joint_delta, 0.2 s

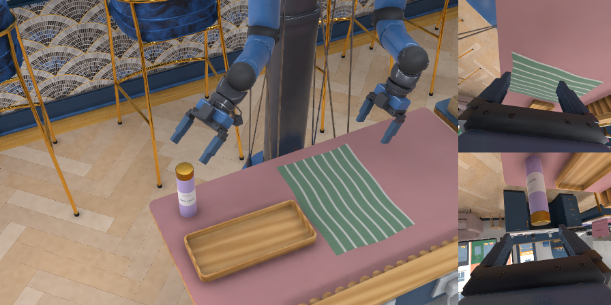R joints 35 -14 123 -29 -61 32, 367 -535 203, 33 -76 -56, 91 42 -3, 94. L joints -23 -2 111 20 -96 -52, 399 -1 115, 4 -39 -92, 98 18 -3, 94. Torso joints 816. Base. Camera 1365 -815 1201, -67 26 -70, 37 93 -1

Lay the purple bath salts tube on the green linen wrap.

R406503448348477698500 L517479502526509404500 B500500500
